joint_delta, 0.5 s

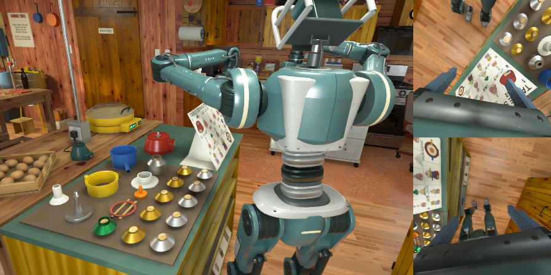R joints 119 37 -93 106 -63 98 -110, 395 -131 376, 0 0 -100, 0 -100 0, 110. L joints 106 47 -86 116 -73 99 -109, 382 167 316, 0 0 -100, 0 100 0, 110. Torso joints 483. Base. Camera -680 419 566, 92 -14 -36, -14 -99 3

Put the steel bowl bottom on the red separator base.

R500499500500500500501500 L495613498562521513595500
